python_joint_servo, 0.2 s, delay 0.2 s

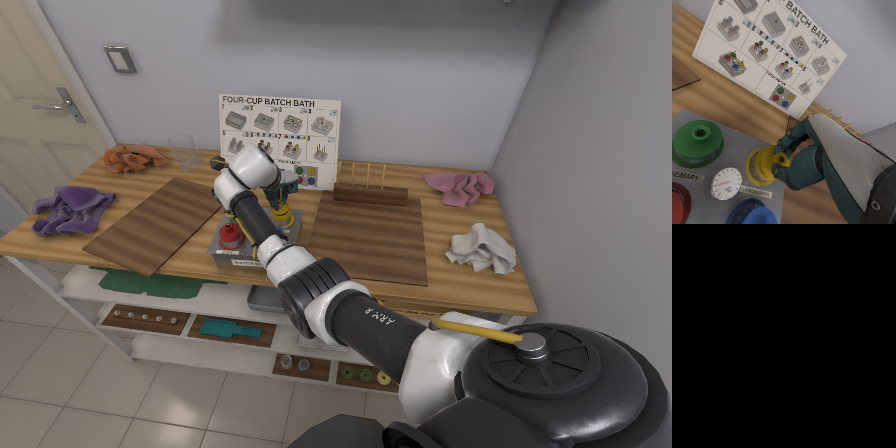R joints 49 0 51 -30 -75 54, 661 -315 146, 3 -2 -100, 61 -79 3, 11, tips 15 29 124, 24 55 126, 6 55 125, -10 43 56, -22 42 51. Torso joints 450. Base. Head -37 45. Camera 58 -53 695, 57 -43 -71, -60 -80 0
arm.servo_j([0.849, 0.003, 0.895, -0.530, -1.312, 0.940])
arm.gripper.move(0.011)
arm.move_thumb(0.015, 0.029, 0.124)
arm.move_index(0.024, 0.055, 0.126)
arm.move_middle(0.006, 0.055, 0.125)
arm.move_ring(-0.010, 0.043, 0.056)
arm.move_little(-0.022, 0.042, 0.051)
torso.move(0.450)
base.move(0.000, 0.000, 0.000)
head.move(-0.648, 0.779)

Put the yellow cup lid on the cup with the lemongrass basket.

arm.servo_j([0.831, 0.004, 0.879, -0.541, -1.269, 0.965])
arm.gripper.move(0.000)
arm.move_thumb(0.015, 0.043, 0.120)
arm.move_index(0.022, 0.046, 0.122)
arm.move_middle(0.006, 0.049, 0.122)
